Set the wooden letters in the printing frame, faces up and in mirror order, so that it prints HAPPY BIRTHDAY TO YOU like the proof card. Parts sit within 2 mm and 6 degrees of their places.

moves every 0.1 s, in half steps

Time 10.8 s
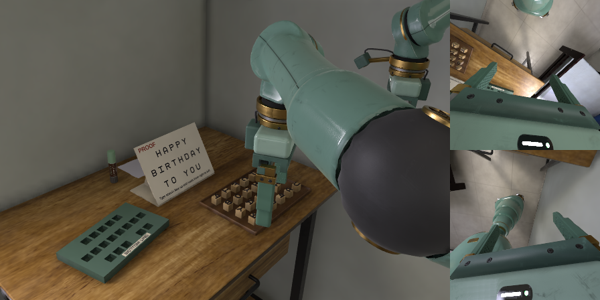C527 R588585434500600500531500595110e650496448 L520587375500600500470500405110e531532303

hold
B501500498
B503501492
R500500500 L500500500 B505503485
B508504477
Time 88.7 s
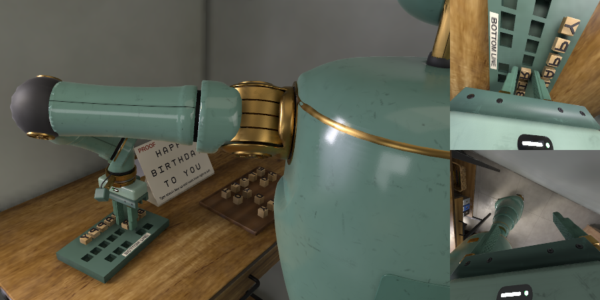C527 R654585436500600499600500492110e682496378 L443655444500600500413500549031e434556388

hold
hold
hold
L502482498
L502462500
L509456506500508500500
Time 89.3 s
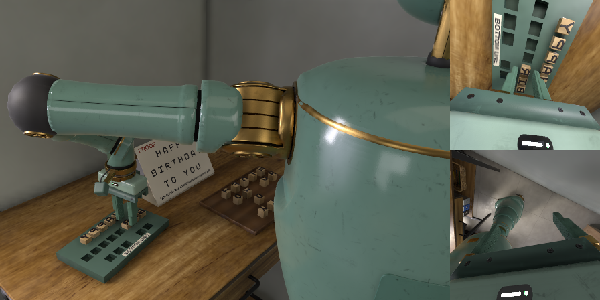C527 R654585436500600499600500492110e682496378 L443650445500600500413500549031e434554386

L524460515500518500500
L549464532500540500500
L574470549500562500500
L590478561500574500500
L595486564500578500500
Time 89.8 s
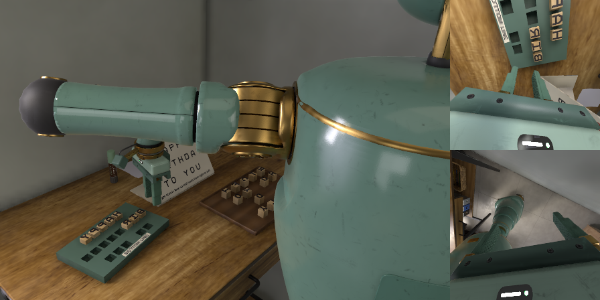C527 R654585436500600499600500492110e682496378 L461643456500600500447500585031e434557393

L597494564500580500500
L595498564500580500500e523538590
L595504564500578500500e532536594
L597508566502578500500
L597514564500580500500
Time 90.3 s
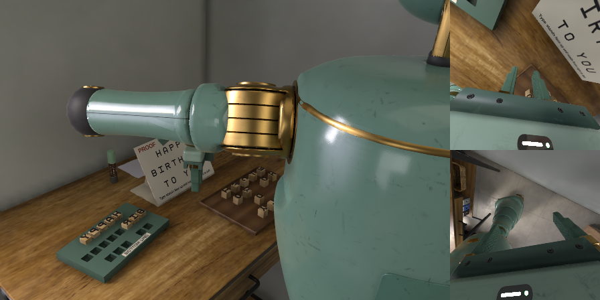C527 R654585436500600499600500492110e682496378 L487644474500600499519500598031e442568418

L593514564502578500500
L583516555502568500500
L567518544502556500500
L540518526502534500500
L518516512500514498500
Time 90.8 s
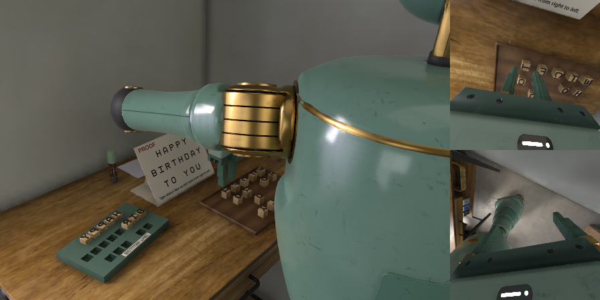C527 R654585436500600499600500492110e682496378 L505649486499600500564501577031e455574436

L504516503500504498500
L500514500
L500508500
L500502500
hold
hold
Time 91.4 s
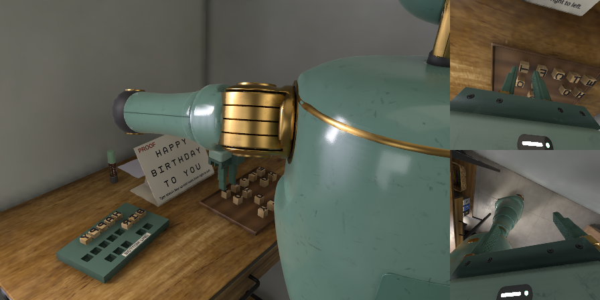C527 R654585436500600499600500492110e682496378 L505651486500600500565500576031e456576437

hold
hold
L498514500
L496526499
L496528499
L498522500
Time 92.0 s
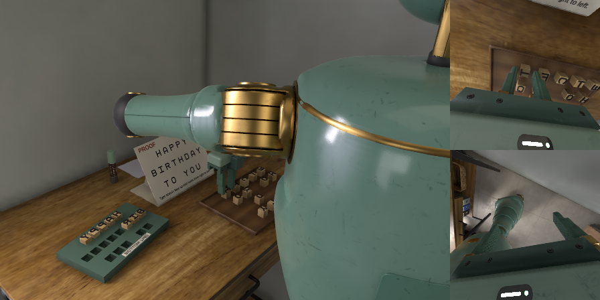C527 R654585436500600499600500492110e682496378 L504656486500600500565500576031e456578437

L500512498
L500502498500500500469
hold
hold
hold
